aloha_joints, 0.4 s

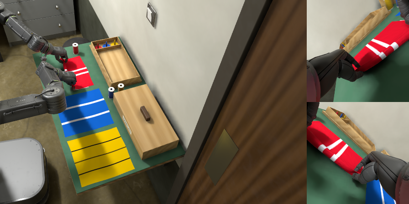R joints 90 -2 -109 101 -141 81 -73, 465 135 21, 17 3 -99, 98 14 17, 0, tips 12 30 104, 15 46 105, 5 37 55, -8 35 48, -18 34 44. L joints 53 84 -76 136 24 -61 79, 441 310 21, 17 2 -99, -98 -14 -17, 0, tips 12 -30 104, 14 -47 105, 5 -37 55, -9 -36 48, -18 -34 44. Torso joints 622. Base. Camera 442 -1048 1335, 25 58 -78, 96 -27 11
[0.933, 1.469, -1.321, 2.371, 0.419, -1.058, 1.386, 0.00, 0.012, -0.030, 0.104, 0.014, -0.047, 0.105, 0.005, -0.037, 0.055, -0.009, -0.036, 0.048, -0.018, -0.034, 0.044, 1.572, -0.033, -1.896, 1.758, -2.460, 1.410, -1.278, 0.00, 0.012, 0.030, 0.104, 0.015, 0.046, 0.105, 0.005, 0.037, 0.055, -0.008, 0.035, 0.048, -0.018, 0.034, 0.044, 0.622, 0.000, 0.000, 0.000]

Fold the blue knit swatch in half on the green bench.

[1.107, 1.299, -1.288, 2.332, 0.706, -1.286, 1.270, 0.48, 0.013, -0.004, 0.104, 0.013, -0.074, 0.105, 0.005, -0.037, 0.063, -0.008, -0.034, 0.055, -0.018, -0.033, 0.050, 1.750, 0.107, -1.929, 1.825, -2.212, 1.264, -1.359, 0.48, 0.013, 0.004, 0.105, 0.013, 0.074, 0.105, 0.005, 0.036, 0.062, -0.008, 0.034, 0.053, -0.018, 0.034, 0.047, 0.620, 0.000, 0.000, 0.000]
